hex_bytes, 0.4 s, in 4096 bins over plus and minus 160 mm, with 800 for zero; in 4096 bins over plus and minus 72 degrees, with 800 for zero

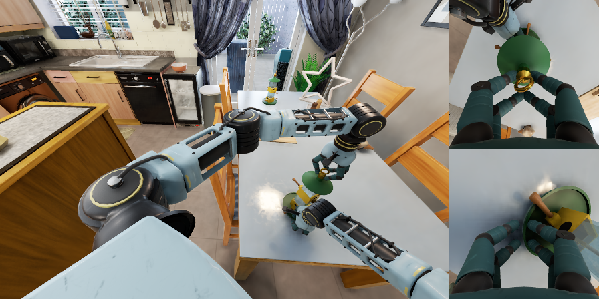R 318 667 258, 11 96 27, 37 -29 88, 11, tips 19 -14 131, 19 13 131, -19 14 131, -19 -14 131. L 361 427 336, 6 100 5, -58 0 82, 15, tips 18 15 131, 19 -16 131, -19 -6 127, -19 5 127. Base. Head 49 43. Camera 688, 0 69 73, 100 0 0

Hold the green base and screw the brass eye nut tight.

800800800800800800E878008008008008008008008008008008008008447627FC8627FFCE4FF0800800800800800800800800800800800800800800800800800
